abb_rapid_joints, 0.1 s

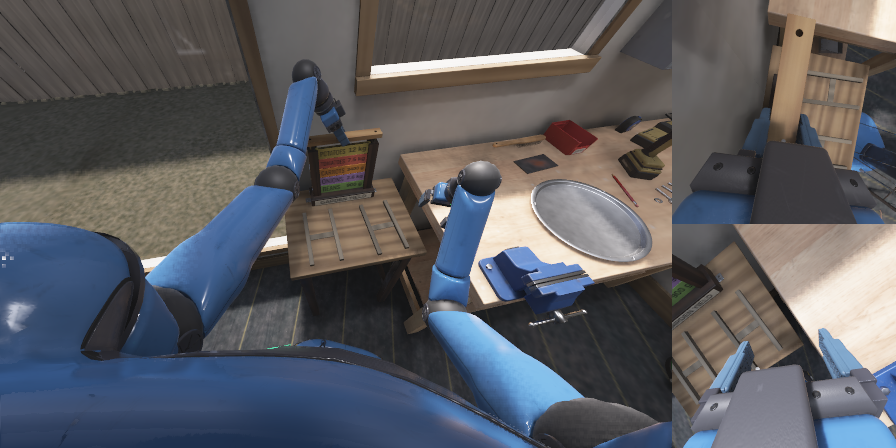R joints -3 26 114 0 -115 3, 600 -192 225, 43 2 -90, 1 -100 -2, 94. L joints 2 64 53 26 -104 -58, 766 148 297, 20 -43 -88, -91 -42 0, 39. Torso joints 608. Camera 100 17 763, 55 13 -83, 23 -97 0
T_ROB_R: MoveAbsJ [-2.5,26.4,114.5,0.1,-115.3,2.5], vmax, fine, tool0;
T_ROB_R: g_MoveTo 94.0;
T_ROB_L: MoveAbsJ [2.4,63.7,53.0,26.5,-103.6,-58.5], vmax, fine, tool0;
T_ROB_L: g_MoveTo 39.0;
Set_torso [608.5];

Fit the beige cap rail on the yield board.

T_ROB_L: MoveAbsJ [2.6,63.5,52.5,26.7,-103.0,-59.0], vmax, fine, tool0;
T_ROB_L: g_MoveTo 29.0;
